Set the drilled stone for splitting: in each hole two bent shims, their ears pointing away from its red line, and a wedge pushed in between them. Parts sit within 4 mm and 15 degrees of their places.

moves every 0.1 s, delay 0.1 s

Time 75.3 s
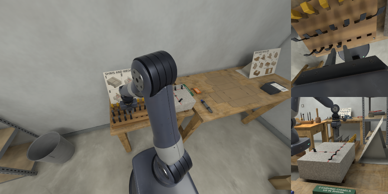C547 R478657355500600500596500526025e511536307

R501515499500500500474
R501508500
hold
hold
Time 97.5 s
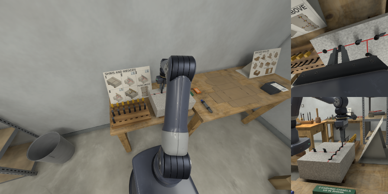C548 R542646409500600500596500527013e538549333

R500509499
R500503499
hold
hold
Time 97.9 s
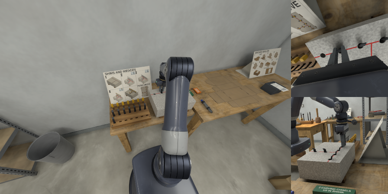C548 R542651409500600500596500527013e538551335

R500499499500500500512
hold
hold
hold
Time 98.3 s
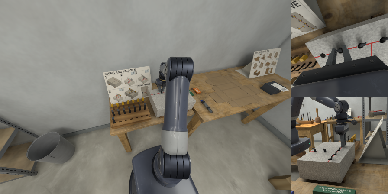C548 R542651409500600500596500527025e538551335

R501491499
R501476499
R488473492
R467484478
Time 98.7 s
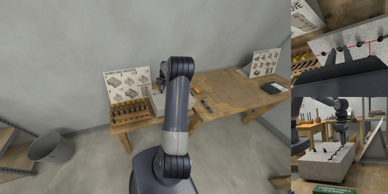C548 R542647409500600500596500527025e538550333

R452495467
R447499464
R448500464
R448501464
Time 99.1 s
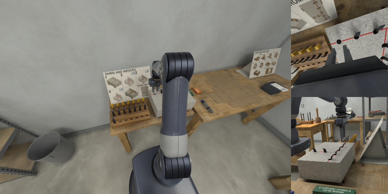C548 R524643397501600500596499527025e530542324

R448501465
R449502465
R448503464
R448503465
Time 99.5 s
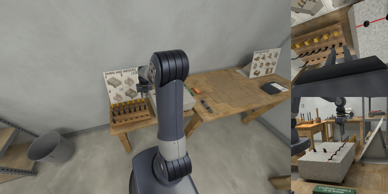C548 R502644382501600500596499527025e522537315

R448503465
R449505465
R449506465
R449507465
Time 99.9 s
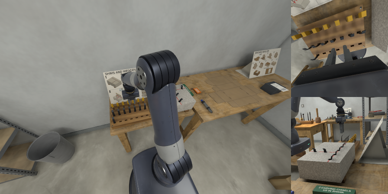C547 R479645367501600501596499527025e513536308

R450509466
R450511467499500501500
R456514470
R468516478
